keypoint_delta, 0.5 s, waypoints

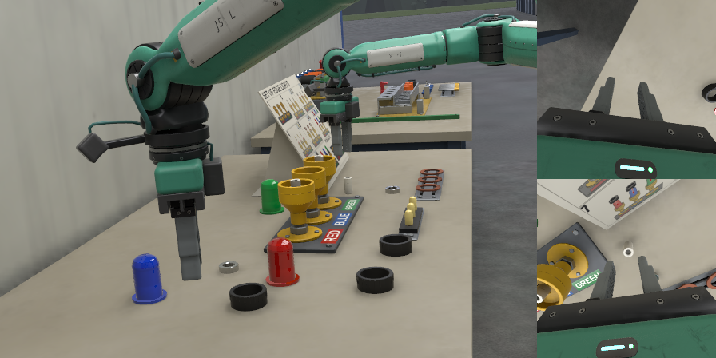R 153 330 1650, 1 100 -1, 59 0 81, 34. L -109 260 730, 0 100 -1, -9 1 100, 34. Base. Camera 442, -2 23 97, 100 8 0

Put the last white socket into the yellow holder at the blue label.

R503541510496501501499501499 L500500500500500500500500500
